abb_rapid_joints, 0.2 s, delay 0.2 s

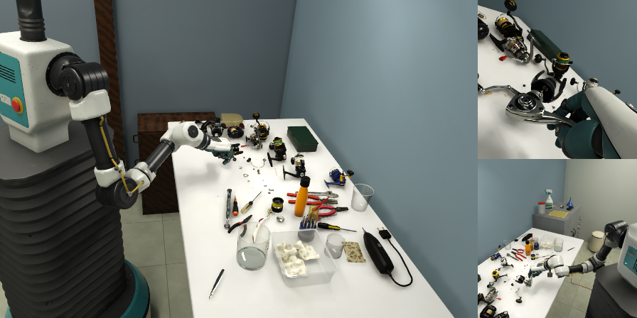R joints -4 17 114 -16 -62 41, 455 -372 58, 26 -15 -95, 83 -47 30, 0, tips 17 63 114, 24 60 125, 5 43 118, -10 43 56, -22 42 51. Torso joints 306. Camera -636 -1075 877, 73 43 -53, 54 -84 8
MoveAbsJ [-3.9,17.4,114.2,-16.1,-62.1,41.0], vmax, fine, tool0;
g_MoveTo 0.0;
Set_thumb [16.6,62.6,113.7];
Set_index [24.0,60.4,124.7];
Set_middle [4.9,42.9,118.0];
Set_ring [-10.0,43.2,55.7];
Set_little [-21.9,41.9,50.9];
Set_torso [306.2];

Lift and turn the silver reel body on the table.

MoveAbsJ [-16.0,7.5,122.7,-30.8,-64.6,46.5], vmax, fine, tool0;
Set_thumb [23.5,84.0,95.4];
Set_index [21.0,52.8,121.7];
Set_middle [5.0,42.2,117.9];
Set_ring [-10.4,42.8,55.6];
Set_little [-21.4,41.7,51.1];
